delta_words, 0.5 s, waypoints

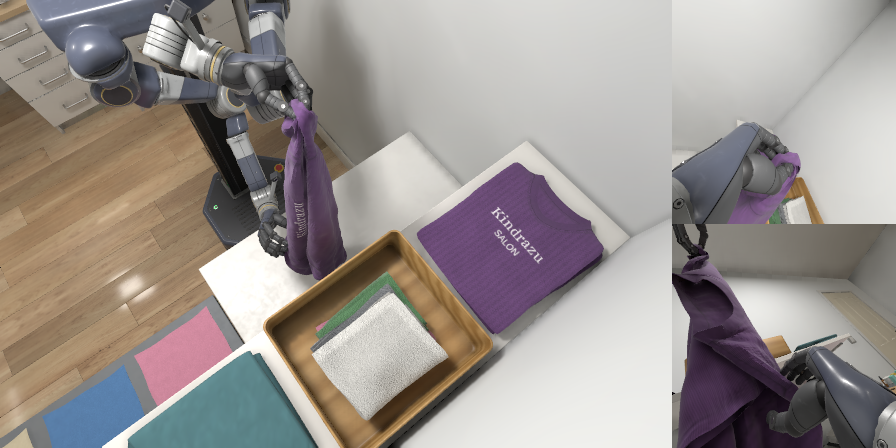R -117 1015 360, 78 -14 -61, -53 -66 -53, 53, tips 15 13 124, 21 81 125, 4 81 125, -13 82 122, -28 84 109. L -64 525 391, 50 21 -84, -86 1 -51, 0, tips 18 -47 121, 21 -60 126, 4 -55 125, -12 -51 122, -28 -53 109. Base. Camera 1286, 0 93 37, 100 0 0

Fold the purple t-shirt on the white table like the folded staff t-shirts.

R right 1 up 1 close 10t500505500i500496499m500497499r500496500l500495500 L right 0 tipaway 0 open 1t503471482i498526488m501509495r500500500l500500500 B500500500
